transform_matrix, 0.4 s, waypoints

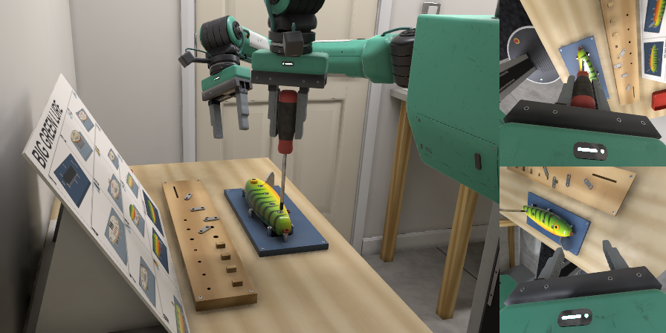R 514 -241 111, 0 49 -87, 50 -75 -43, 70. L 485 19 180, 0 0 -100, 87 -49 0, 29. Base. Camera 747 725 387, -26 -90 -34, -96 27 3
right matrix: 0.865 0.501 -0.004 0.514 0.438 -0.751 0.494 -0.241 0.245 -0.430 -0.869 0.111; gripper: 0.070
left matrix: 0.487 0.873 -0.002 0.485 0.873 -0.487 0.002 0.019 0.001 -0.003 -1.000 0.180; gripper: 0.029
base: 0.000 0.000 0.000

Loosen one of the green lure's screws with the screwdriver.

right matrix: 0.865 0.502 -0.004 0.514 0.438 -0.751 0.494 -0.240 0.245 -0.429 -0.869 0.111
left matrix: 0.990 0.141 0.001 0.488 0.141 -0.990 0.002 0.020 0.002 -0.002 -1.000 0.181; gripper: 0.019
